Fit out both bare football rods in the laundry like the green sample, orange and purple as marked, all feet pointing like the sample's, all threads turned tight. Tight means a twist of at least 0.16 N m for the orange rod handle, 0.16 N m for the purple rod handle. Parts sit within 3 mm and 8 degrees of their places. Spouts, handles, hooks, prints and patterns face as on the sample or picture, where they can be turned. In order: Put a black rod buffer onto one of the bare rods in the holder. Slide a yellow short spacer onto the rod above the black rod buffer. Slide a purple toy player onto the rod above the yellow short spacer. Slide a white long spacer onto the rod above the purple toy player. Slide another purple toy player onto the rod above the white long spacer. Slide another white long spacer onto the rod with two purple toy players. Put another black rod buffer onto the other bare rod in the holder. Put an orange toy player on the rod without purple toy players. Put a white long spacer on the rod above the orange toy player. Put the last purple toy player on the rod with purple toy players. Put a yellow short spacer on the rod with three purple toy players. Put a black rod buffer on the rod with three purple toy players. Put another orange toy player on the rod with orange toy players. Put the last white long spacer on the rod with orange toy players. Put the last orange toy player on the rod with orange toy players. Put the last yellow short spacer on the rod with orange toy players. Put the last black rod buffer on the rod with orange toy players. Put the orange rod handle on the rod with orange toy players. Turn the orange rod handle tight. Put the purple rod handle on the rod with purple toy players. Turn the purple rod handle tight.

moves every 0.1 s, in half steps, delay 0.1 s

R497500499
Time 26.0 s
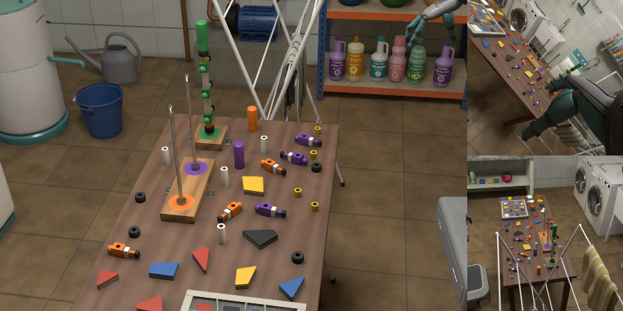C535 R607666595500600500400500506081t513490603i518589604m503590605e676669554

R498494501
R498480501e500482500
R498462501e500462500
R496446499e500446500
R497438499e498440501
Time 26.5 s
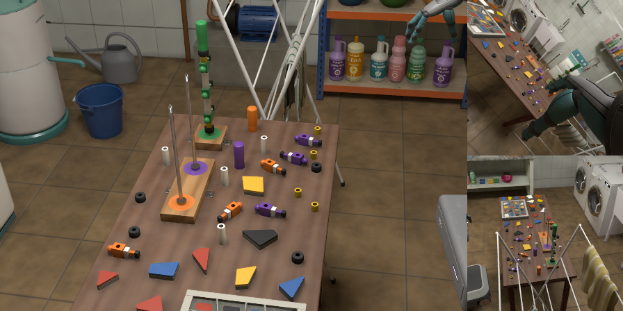C535 R607661595500600500400500506081t513490603i518589604m503590605e676663554

R497436499e496440501
R497440499e498442501
R496450499e500448500
R496464501e504458499
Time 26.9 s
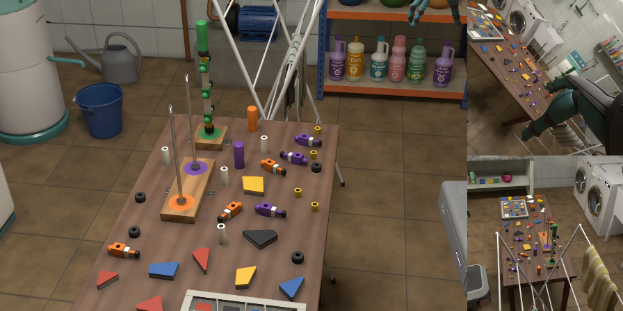C535 R607650595500600500400500506081t513490603i518589604m503590605e675653555

hold
R498494501
hold
hold
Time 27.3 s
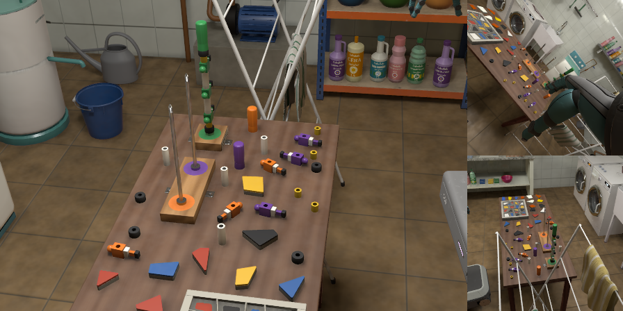C535 R607647595500600500400500506081t513490603i518589604m503590605e676650554

hold
hold
hold
Ri501500500m501500500
Ri502500500
Rm502500500
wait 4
B501499500
B508496498
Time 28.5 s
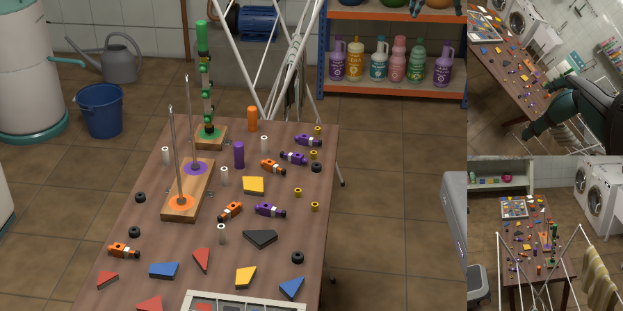C535 R607647595500600500400500506081t513490603i520589604m505590605e676650554

B518490494
B530483490
B540478487
B548473485
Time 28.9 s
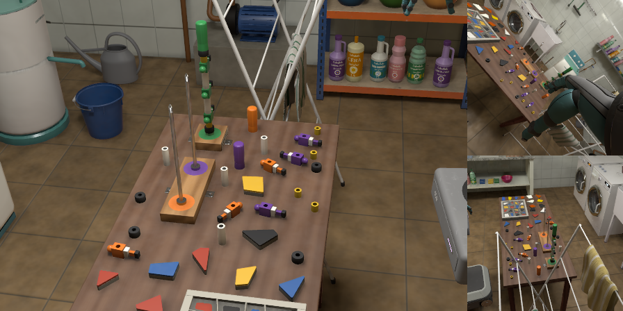C535 R600647601500600500400500508081t513490603i520589604m505590605e666650561

B553470483
B556468481
B557468481
B555469482
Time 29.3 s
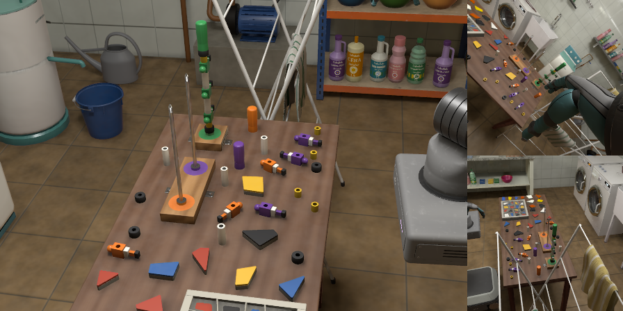C535 R583647618500600500401500513081t513490603i520589604m505590605e646650574

B550472484
B543476486
B534481489
B523487493
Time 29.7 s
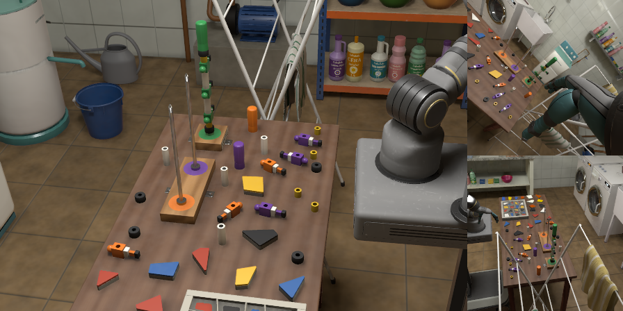C535 R570647632500600500401500517081t513490603i520589604m505590605e634650584

B512494496
hold
hold
hold
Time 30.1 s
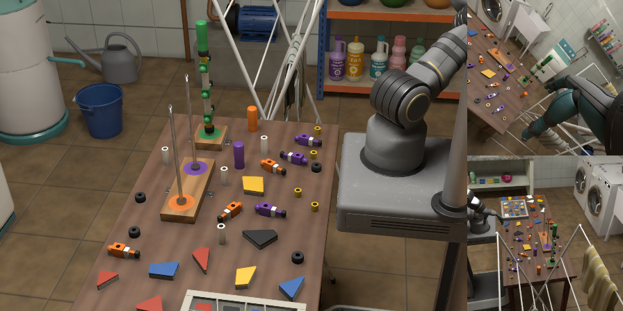C535 R566647637500600500402500519081t513490603i520589604m505590605e629650588

hold
hold
hold
R470498505500510500500t500501500i500497501m500499500e493476492
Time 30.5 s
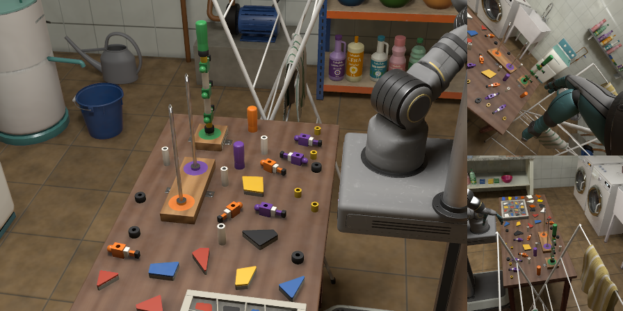C535 R566647637500600500402500519081t513490603i520589604m505590605e629650588

R441498513500520500500t500506501i500491501m500493500e484460490
R408500515498532501500t500511501i500486501m500488500
R390504512498538501500t500515501i500488500m500488500
R384506506498544501500t500513500i500490500m500488500
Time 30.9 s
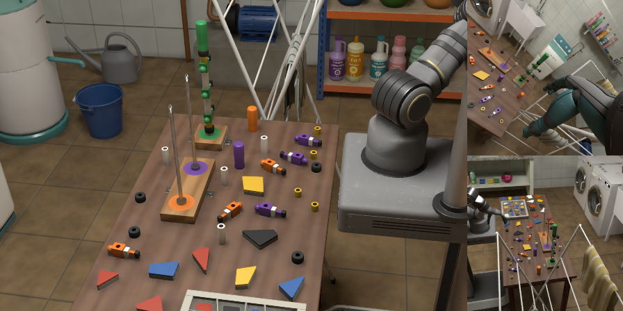C535 R555647639500600499405500531070t513497604i520578606m505581605e625642587

R386508499497546503500t500512500i500495500m500488500
R393512487497546503500t500505500i500496500m500495500e459452490
R400516476497544505500t500505500i500496500m500495500
R408522463497544505500t500504500i500499500m500498500
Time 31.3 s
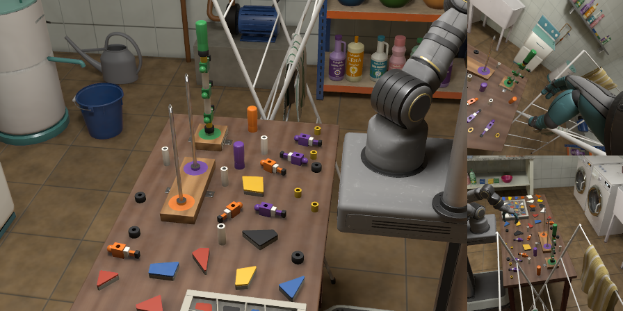C535 R536649638499600497417501556048t513510605i520570605m505570605e617633585

R417528453497544505500t501516498i500493500m500492499
R428534446496544506500t500503500i500498500m500498500
R437538443496544506500t500497500
R446544444496546506500e467458456
